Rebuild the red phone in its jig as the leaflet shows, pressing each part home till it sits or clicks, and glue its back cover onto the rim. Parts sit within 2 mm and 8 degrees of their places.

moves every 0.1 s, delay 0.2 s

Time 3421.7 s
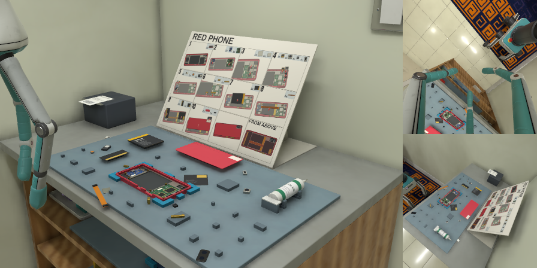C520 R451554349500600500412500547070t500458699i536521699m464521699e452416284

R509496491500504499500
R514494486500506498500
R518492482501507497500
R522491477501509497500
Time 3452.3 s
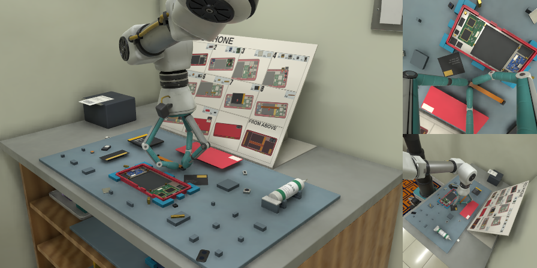C520 R492604458506600494430509571014t500488667i512506668m487507668e506498378

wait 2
R498499499
R498497499t500497500i502501500m497501500
R499491499t500494500i505503500m495503500
R499486500500499500500t500497500i502501500m498501500
R498485501499495501500t500494500i505503500m495503500
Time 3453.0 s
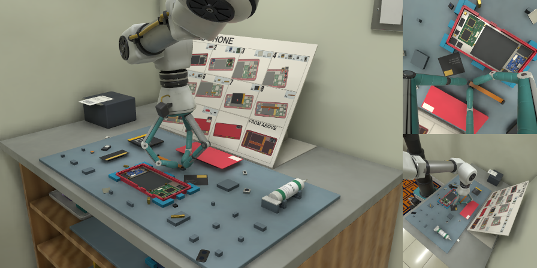C520 R492603458507600494430509571018t500485667i513508667m486508667e507498378

R496489501498489502500t500492500i507504500m493504500
R495493502498484504500
R494497502498481505500
R494499502498480505500
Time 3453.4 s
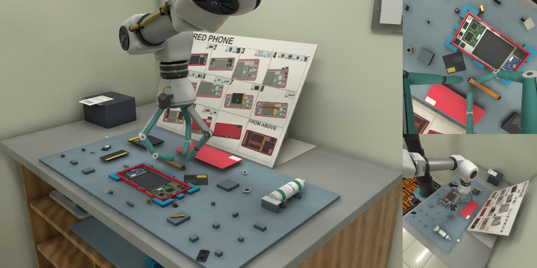C520 R492599458506600493425509566035t500476667i521512667m479512668e508496377

R494501502498480505500
R494501503498480505500
R495500503498480505500
R495500502498479505500
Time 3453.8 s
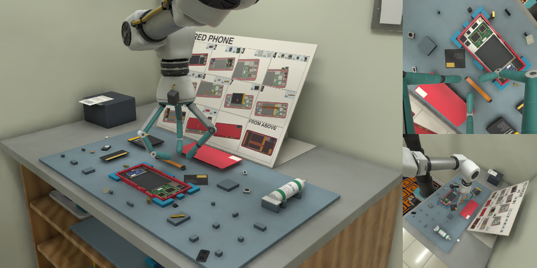C520 R490598459501600492412505547039t500474667i523513667m477513668e508495379

R494500502499479505500
R494501502499479505500e498495511
R494500502499480505500
R495500502499480505500
